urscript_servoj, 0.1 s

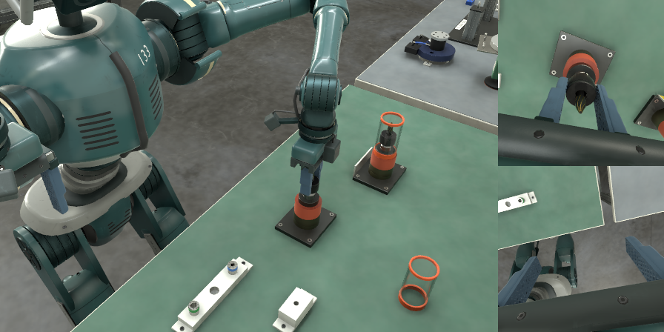R joints 146 72 -101 128 -49 111 -118, 258 -282 343, 0 0 -100, 0 -100 0, 110. L joints 111 56 -116 123 -85 76 71, 376 221 120, 0 0 -100, -12 99 0, 35. Torso joints 414. Base. Camera 707 -419 767, -46 61 -65, 80 60 0
servoj([2.5443, 1.2634, -1.7685, 2.2424, -0.8591, 1.9410, -2.0533]) # right
rq_move(0) # right
servoj([1.9307, 0.9716, -2.0284, 2.1435, -1.4814, 1.3334, 1.2399]) # left
rq_move(174) # left
set_torso([0.414])
set_base([0.000, 0.000, 0.0000])

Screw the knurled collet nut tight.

servoj([2.5449, 1.2629, -1.7680, 2.2413, -0.8583, 1.9421, -2.0535]) # right
servoj([1.9136, 0.9715, -2.0069, 2.1409, -1.4860, 1.3453, 0.7455]) # left
rq_move(208) # left
